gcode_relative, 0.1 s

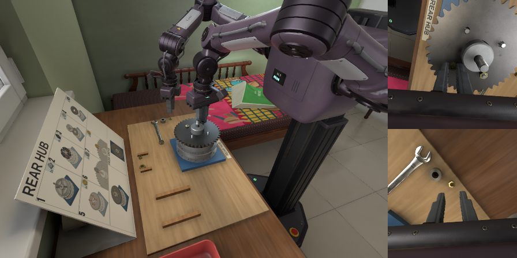R 459 -292 73, 0 0 -100, -55 -83 0, 24. L 393 -86 133, 0 0 -100, 97 24 0, 12. Base. Camera 633 459 552, -28 -74 -61, -94 34 2

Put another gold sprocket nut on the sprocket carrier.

T2 G91 G1 X-0.7 Y-0.4 Z0.1 A0.0 B0.1 C-5.7 S6.1
